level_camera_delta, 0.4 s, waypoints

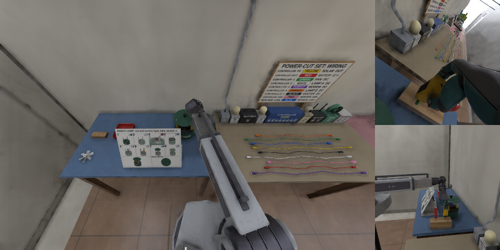R 142 692 575, 0 100 1, 100 0 1, 41, tips 15 16 122, 23 73 123, 6 71 123, -9 31 78, -19 33 70. Base. Camera 893, 0 77 64, 100 0 0

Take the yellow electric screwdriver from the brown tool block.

R500500500500500500479t504544483i498476493m499478490r500498494l503499494 B500500500
